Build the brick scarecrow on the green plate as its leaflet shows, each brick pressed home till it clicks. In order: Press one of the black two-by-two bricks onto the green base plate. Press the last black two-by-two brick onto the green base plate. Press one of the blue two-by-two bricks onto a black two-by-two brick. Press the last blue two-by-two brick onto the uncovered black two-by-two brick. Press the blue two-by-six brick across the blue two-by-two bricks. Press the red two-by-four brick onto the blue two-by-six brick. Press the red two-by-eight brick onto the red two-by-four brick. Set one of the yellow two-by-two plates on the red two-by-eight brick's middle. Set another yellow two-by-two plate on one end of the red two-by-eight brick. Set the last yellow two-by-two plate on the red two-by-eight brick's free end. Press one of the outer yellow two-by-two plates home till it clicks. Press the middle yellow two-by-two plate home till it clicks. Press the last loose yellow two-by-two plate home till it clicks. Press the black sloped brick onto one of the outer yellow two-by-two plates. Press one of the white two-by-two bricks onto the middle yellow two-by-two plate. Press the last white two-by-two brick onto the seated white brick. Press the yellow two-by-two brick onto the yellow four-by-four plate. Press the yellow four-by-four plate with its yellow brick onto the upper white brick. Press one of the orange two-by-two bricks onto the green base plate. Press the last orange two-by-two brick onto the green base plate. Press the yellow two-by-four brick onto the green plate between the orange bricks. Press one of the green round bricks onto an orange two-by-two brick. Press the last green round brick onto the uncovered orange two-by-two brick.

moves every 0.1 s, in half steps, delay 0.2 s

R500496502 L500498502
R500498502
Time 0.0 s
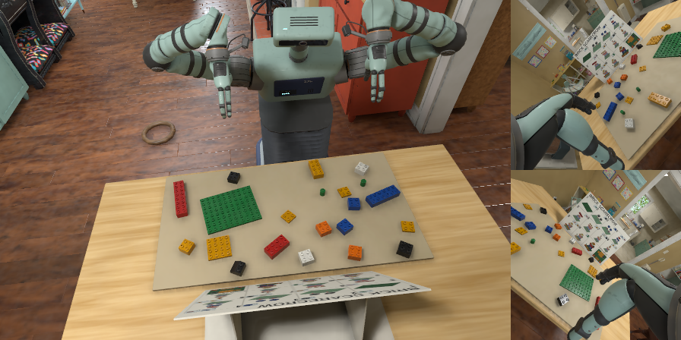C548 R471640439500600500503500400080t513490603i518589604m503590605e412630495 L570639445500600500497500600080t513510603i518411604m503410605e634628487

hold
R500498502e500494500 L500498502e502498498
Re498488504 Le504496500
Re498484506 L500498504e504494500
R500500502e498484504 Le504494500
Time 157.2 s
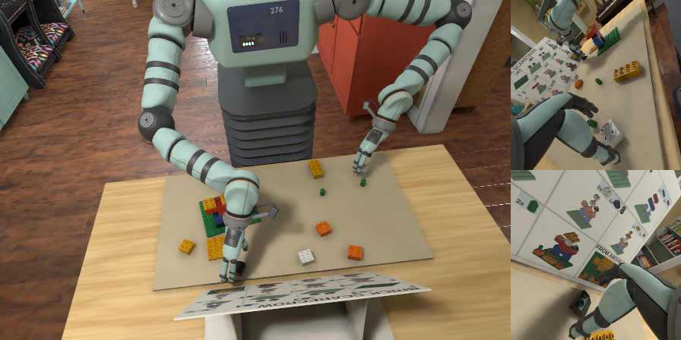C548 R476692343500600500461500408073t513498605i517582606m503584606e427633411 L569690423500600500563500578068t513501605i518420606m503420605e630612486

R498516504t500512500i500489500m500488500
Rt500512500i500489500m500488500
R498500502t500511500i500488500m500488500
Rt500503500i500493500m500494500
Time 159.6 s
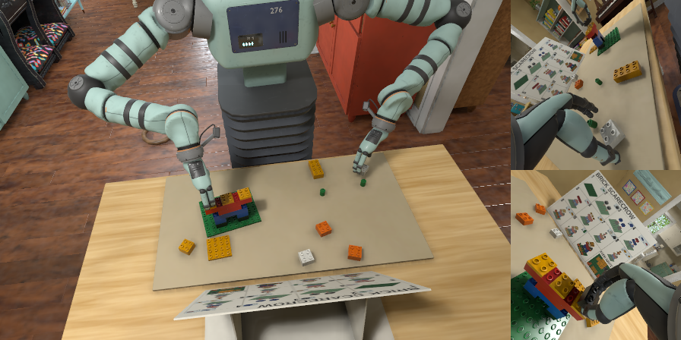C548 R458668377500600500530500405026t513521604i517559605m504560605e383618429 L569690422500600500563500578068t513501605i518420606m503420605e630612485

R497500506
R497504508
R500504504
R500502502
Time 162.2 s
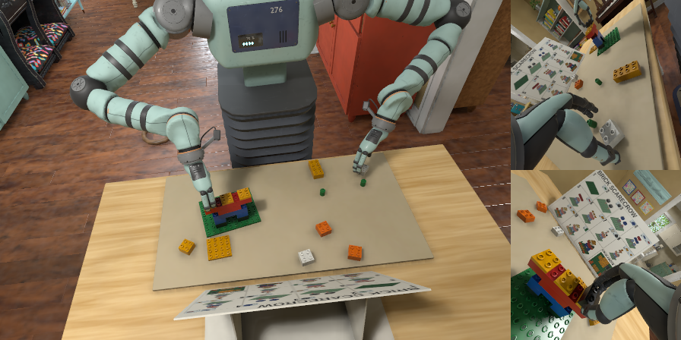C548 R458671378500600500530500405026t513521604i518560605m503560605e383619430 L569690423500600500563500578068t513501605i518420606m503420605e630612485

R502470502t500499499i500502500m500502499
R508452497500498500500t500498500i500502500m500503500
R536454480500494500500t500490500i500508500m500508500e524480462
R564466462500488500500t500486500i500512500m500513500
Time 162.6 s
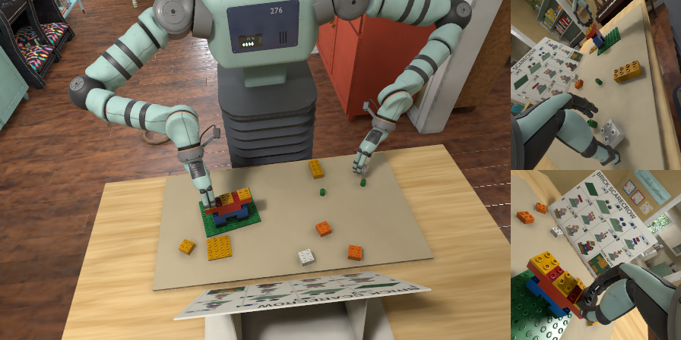C548 R458668378500600499530500405031t512519604i518562605m503562605e382618430 L569690422500600500563500578068t513501605i518420606m503420605e630612485

R581498458500480500500i500509500m500509500
R583528458500476498500t500494500m500504500
R573542455500476498500
R557544455498482498500
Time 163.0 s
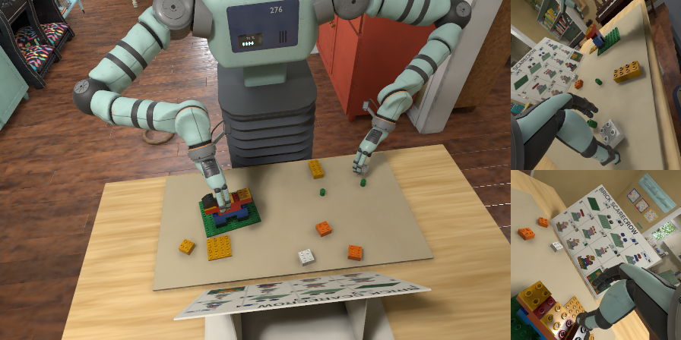C548 R470662371499600500539500408053t512507604i518573605m503573605e392617420 L569690423500600500563500578068t513501605i518420606m503420605e630612485

R533540469498490500500
R512532483
R501518494
hold
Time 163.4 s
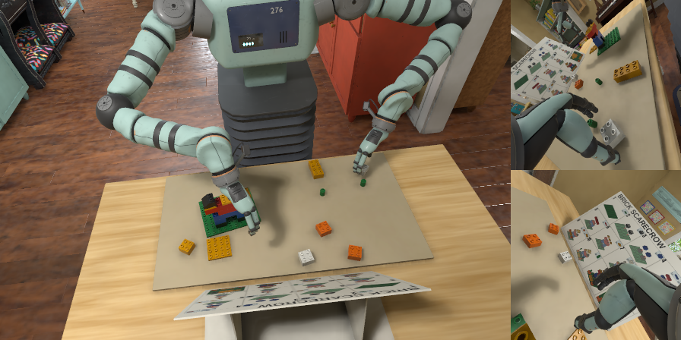C548 R483672362499600501551501414056t512505604i518573605m503574605e405623414 L569690422500600500563500578068t513501605i518420606m503420605e630612486

hold
hold
R519504494500504498500t500498500i500502500m500502500
R541514488500508498500t500494500i500506500m500506500
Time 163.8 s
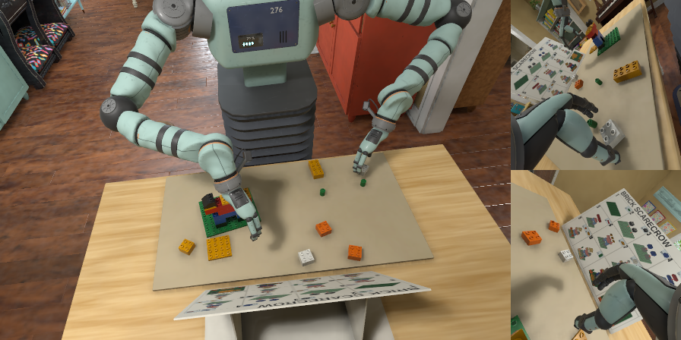C548 R484675361500600500551500414056t512505604i518573605m503574605e406625414 L569690423500600500563500578068t513501605i518420606m503420605e630612486

R562522482500512500500
R577526476498516500500
R587528475498516500500
R589530475498518500500
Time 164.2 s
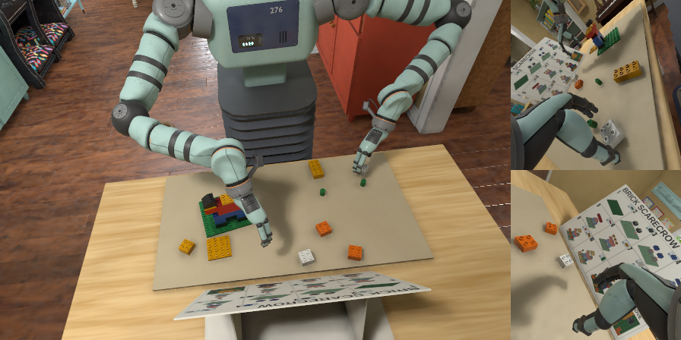C548 R492678358500600501546501411065t512500604i518578605m503578605e415628412 L569690423500600500563500578068t513501605i518420606m503420605e630612486

R583528476498518500500
R574528479498514500500
R552524485498510500500
R527520493498506500500
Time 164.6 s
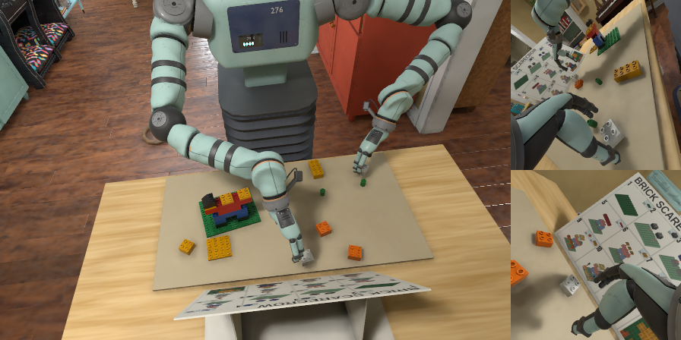C548 R511685351500600501534501406068t512499604i518579605m503580605e438631409 L569690423500600500563500578068t513501605i518420606m503420605e630612486

R510510499
hold
hold
hold
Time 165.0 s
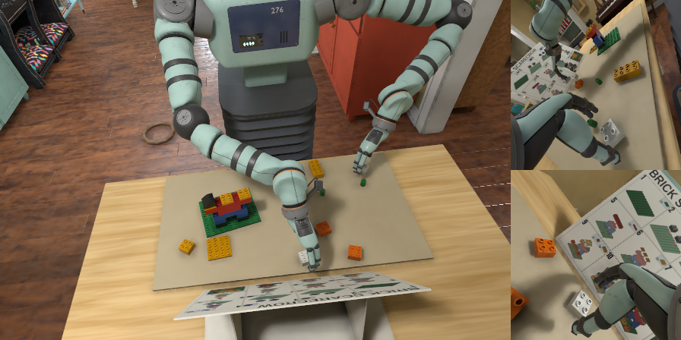C548 R519690349500600501529501404068t512499604i518579605m503580605e450631410 L569690423500600500563500578068t513501605i518420606m503420605e630612486

R498516502t501503500i500497500m500497500
R496532502t501509500i500491500m500491500
R496528502t500513500i500487500m500488500
R498516504t500512500i500488500m500488500
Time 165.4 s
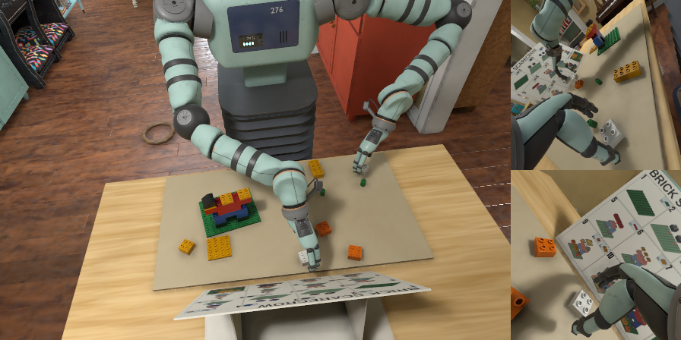C548 R519692349500600500529500404067t512499604i518579605m503579605e451632411 L569690423500600500563500578068t513501605i518420606m503420605e630612486

R498506502t500511500i500488500m500488500
R498500502t500511500i500488500m500488500
Rt500510500i500495500m500495500
R498492502t500505500i500497500m500495500
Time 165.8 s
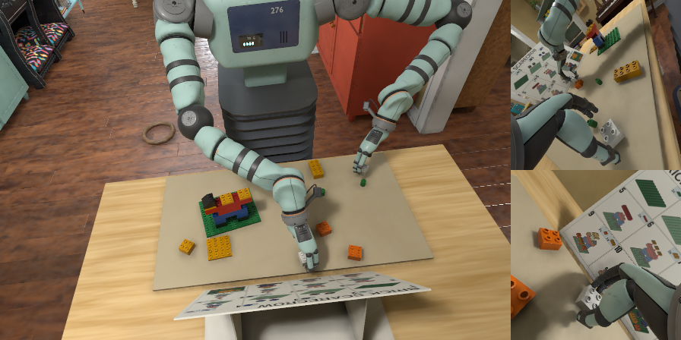C548 R519697349500600500529500404038t513513604i518563605m503564605e452633412 L569690423500600500563500578068t513501605i518420606m503420605e630612486

R496474504t500504499i500495499m500498499e487490491
R489454505t501515496i499487497m500494498e471486487
R469440513500498498500t502526491i499482494m500491496e443492486
R443432522t503528490i499482493m501491496e417494490
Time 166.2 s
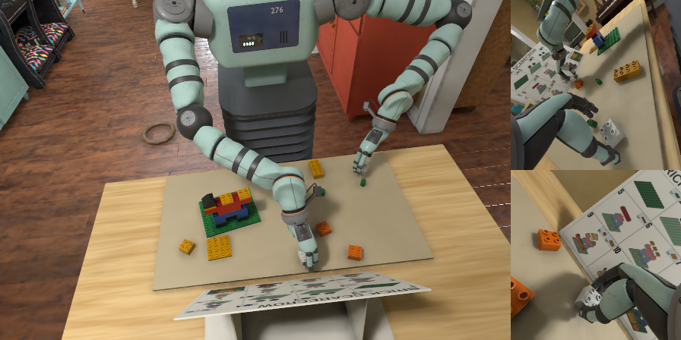C548 R519695349500600500529500404028t513517605i518558606m503559606e451632411 L569690423500600500563500578068t513501605i518420606m503420605e630612486

R429434531500496500500t503529489i500479492m501489496e406494495
R422438536500494500500e407490501
R420444540502494500500i499480493m500489497
R421448542502494500500t503529490
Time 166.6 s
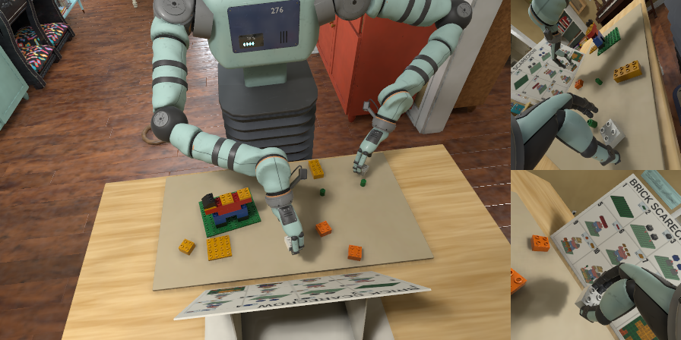C548 R509681353501600499531499405026t513519604i518557605m504558605e434631409 L569690423500600500563500578068t513501605i518420606m503420605e630612486

R421454546502494502500t503527491i498481494
R419458550502494502500t503525492i500482494m500490497
R418466558502498500500t502523493i500484495m500492497
R421474562502504500500t502521494i500486495
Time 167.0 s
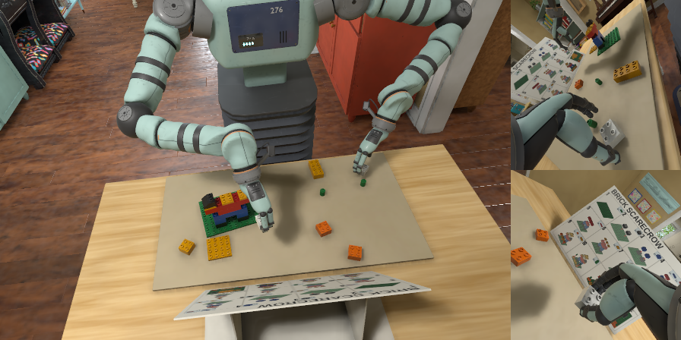C548 R493671361501600499535499406025t513519604i517557605m503557605e413628412 L569690423500600500563500578068t513501605i518420606m503420605e630612486

R427482563502510500500t502519495i499487496m501493498
R436492558502512500500t501518495i499488496
R458510538m500494498
R482524516t501519495i499487496m500493498
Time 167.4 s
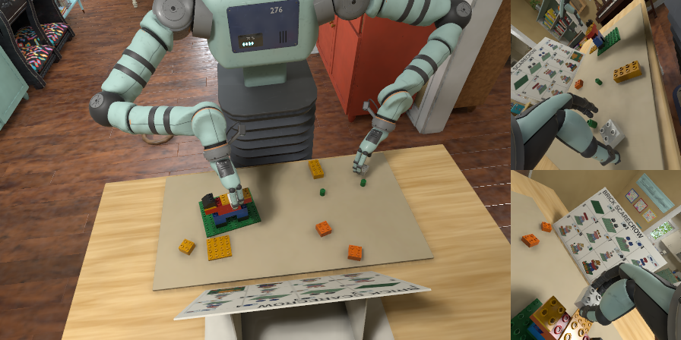C548 R474664376501600499533498406026t513518604i518556605m503557605e395624421 L569690423500600500563500578068t513501605i518420606m503420605e630612486

R495518506t502524493i500484495m500492497 L500498500
R498504502502502500500t502526491i500483494m500491496
Rt502527491
Rm500491497
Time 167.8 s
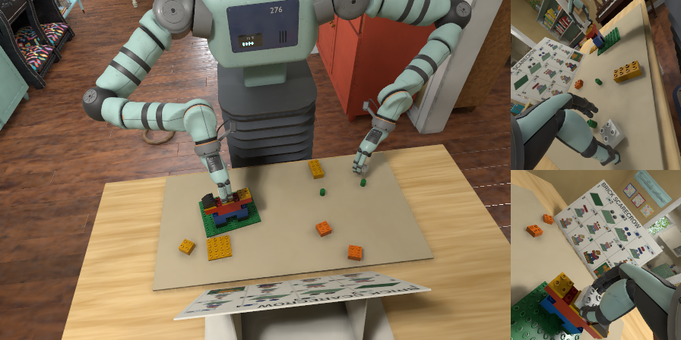C548 R469668381501600499530499405026t513518604i518556605m503557605e390625426 L569690423500600500563500578068t513501605i518420606m503420605e630612485

Ri498483494
hold
hold
R500504502t503525492i500484495
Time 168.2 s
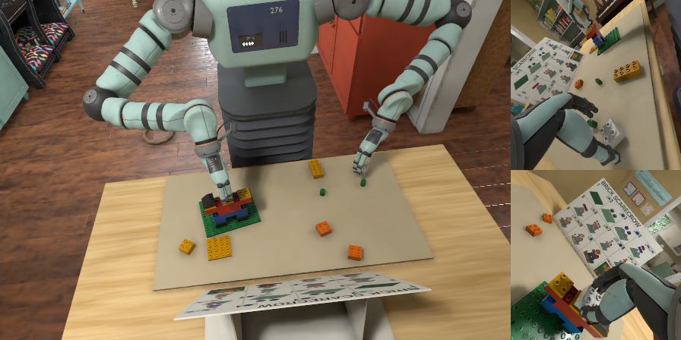C548 R469668381500600500530500404026t513518604i518556605m503557605e390625426 L569690423500600500563500578068t513501605i518420606m503420605e630612485

R502508502500502502500t502524493m501492497
R500504500
Rt502522493i500485495
R500498502t502522494
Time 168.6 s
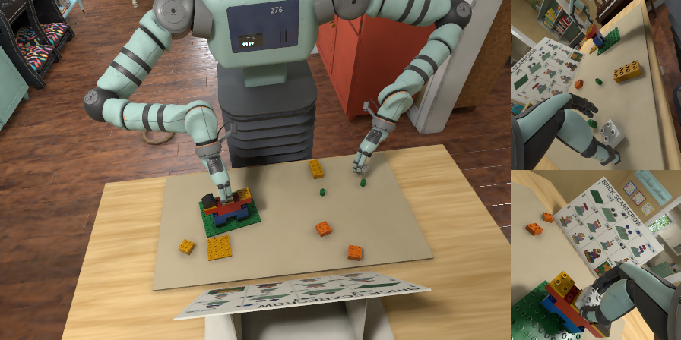C548 R469669381500600500529500404026t513518604i517557605m503557605e391626426 L569690423500600500563500578068t513501605i518420606m503420605e630612485

R502498504i500486496m500493498
R500498504t502524493i500485495m500492497
R496498504
hold
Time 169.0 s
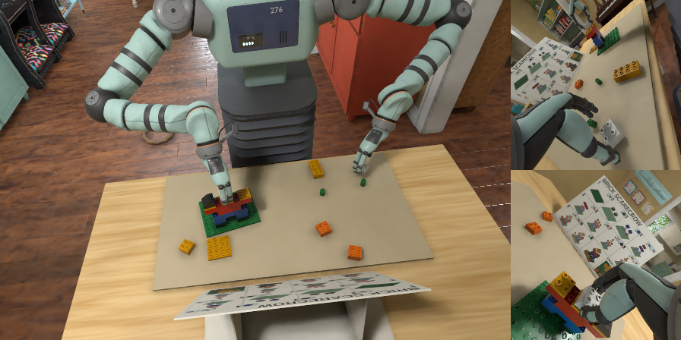C548 R469669381499600500529500404026t513518604i517556605m503557605e391626426 L569690423500600500563500578068t513501605i518420606m503420605e630612485

R498500502
hold
R500502502
R500508502
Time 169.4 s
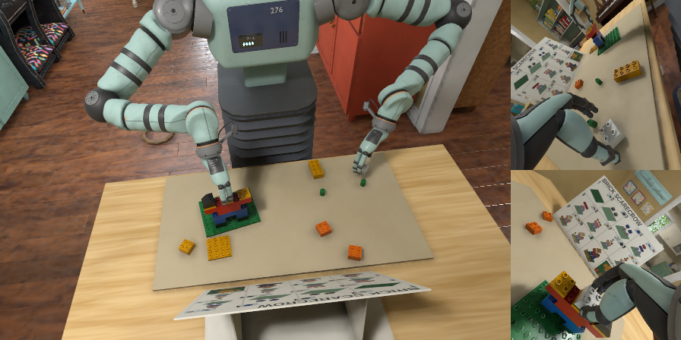C548 R469669381499600500529500404026t513518604i518556605m503557605e391626426 L569690423500600500563500578068t513501605i518420606m503420605e630612485

R500512502e500502502
R500514502t502525492i499484495e500502502
R498514502e500506504
Rt503526492e500508504
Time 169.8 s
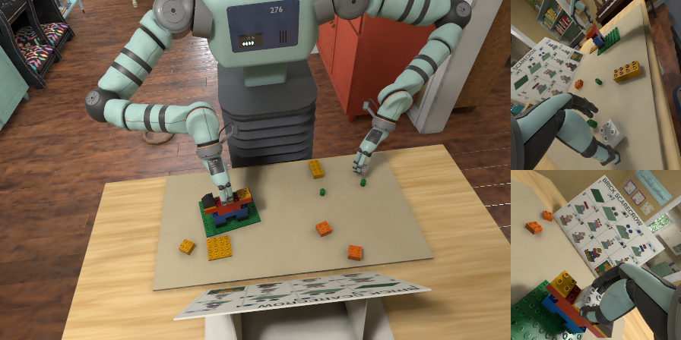C548 R469670381499600500529500404026t513518604i518556605m503557605e391626426 L569690423500600500563500578068t513501605i518420606m503420605e630612485

Rt503527491i499483494m501491497
Rt503528491i499482494m501490497
hold
Le497508506
Le494526523
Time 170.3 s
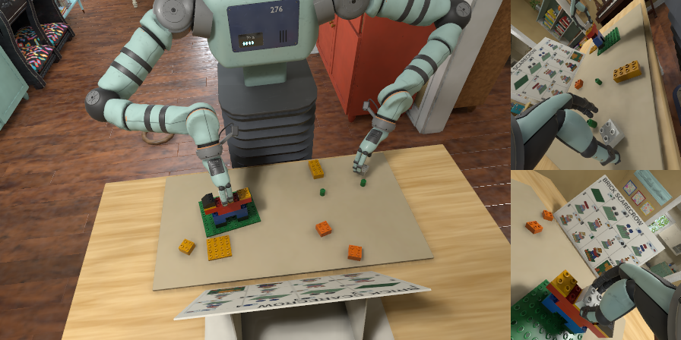C548 R469670381500600500529500404025t512518604i518556605m504557605e391626426 L569690423500600500563500578068t513501605i518420606m503420605e630612485

Le486546539
Le479558548
Le471566551
L498498500e461574552
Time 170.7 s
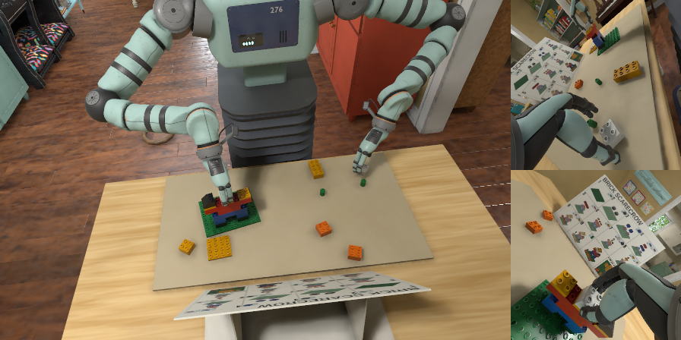C548 R469670381500600500529500404025t512518604i518556605m504557605e391626426 L569690423500600500563500578068t513501605i518420606m503420605e629617490

Le448580553
Le437584548
Le425584543
Le422576532
